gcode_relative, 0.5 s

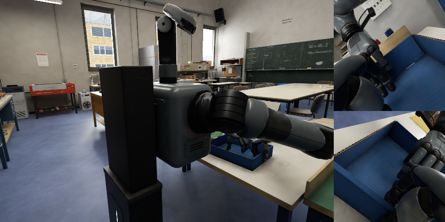R 584 -78 831, -1 -4 -100, -9 99 -4, 17, tips 16 21 126, 24 55 123, 6 55 123, -13 52 117. L 581 33 832, 3 -38 -92, -6 92 -38, 86, tips 17 35 108, 25 -68 125, 6 -68 124, -14 -68 121. Base. Camera -327 -503 1292, 58 79 -22, 80 -59 -2

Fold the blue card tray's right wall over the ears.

T1 G91 G1 X0.1 Y-1.7 Z1.2 A0.0 B0.0 C0.0 S0.2
T2 G91 G1 X0.0 Y0.0 Z0.0 A0.0 B0.0 C0.0 S85.6
